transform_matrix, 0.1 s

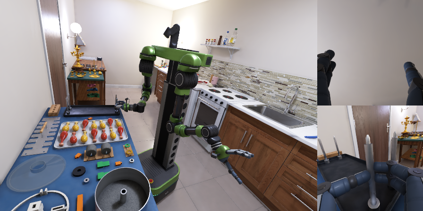R 301 -333 101, 40 -91 -2, -91 -40 1, 3, tips 0 -8 124, 12 13 131, -12 12 131. L 191 731 190, 22 97 8, 2 8 -100, 126, tips 0 75 145, 12 -74 147, -12 -74 147. Base. Camera 864 795 652, -65 -66 -39, -75 65 15
right matrix: 0.017 -0.915 0.403 0.301 -0.010 -0.404 -0.915 -0.333 1.000 0.012 -0.016 0.101; gripper: 0.003; thumb: 0.000 -0.008 0.124; index: 0.012 0.013 0.131; middle: -0.012 0.012 0.131
left matrix: 0.976 0.019 0.218 0.191 -0.219 0.075 0.973 0.731 0.002 -0.997 0.078 0.190; gripper: 0.126; thumb: 0.000 0.075 0.145; index: 0.012 -0.074 0.147; middle: -0.012 -0.074 0.147
base: 0.000 0.000 0.000

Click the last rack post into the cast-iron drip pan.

right matrix: 0.018 -0.915 0.402 0.302 -0.011 -0.403 -0.915 -0.333 1.000 0.012 -0.017 0.101; gripper: 0.007; thumb: 0.000 -0.011 0.124; index: 0.012 0.015 0.131; middle: -0.012 0.015 0.131
left matrix: 0.976 0.018 0.218 0.191 -0.219 0.077 0.973 0.731 0.000 -0.997 0.079 0.190
